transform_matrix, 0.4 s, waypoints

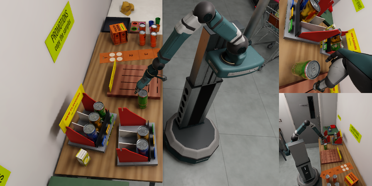R 0 -555 1087, -35 -1 -94, 38 -91 -14, 54, tips 15 0 124, 15 94 126, 6 43 74. Base. Camera 815 -788 2110, -60 16 -78, 27 96 -1
matrix: 0.853 0.382 -0.354 0.000 0.406 -0.914 -0.009 -0.555 -0.327 -0.136 -0.935 1.087; gripper: 0.054; thumb: 0.015 0.000 0.124; index: 0.015 0.094 0.126; middle: 0.006 0.043 0.074
base: 0.000 0.000 0.000

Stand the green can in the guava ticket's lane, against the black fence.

matrix: 0.674 0.562 -0.479 0.008 0.550 -0.815 -0.183 -0.545 -0.493 -0.140 -0.859 1.073
